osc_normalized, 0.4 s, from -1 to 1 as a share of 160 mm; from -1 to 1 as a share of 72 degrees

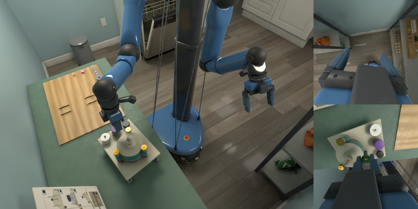R 629 -1 222, 0 -1 -100, -46 -89 1, 25. L 255 497 237, 24 40 -88, 66 -73 -15, 94. Base. Camera 936 401 930, -53 -34 -78, -50 87 -4

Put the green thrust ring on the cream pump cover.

[0.109, 0.360, 0.051, 0.003, 0.000, 0.079, 0.64, 0.000, 0.000, 0.000, 0.000, 0.000, 0.000, -1.00, 0.000, 0.000, 0.000]
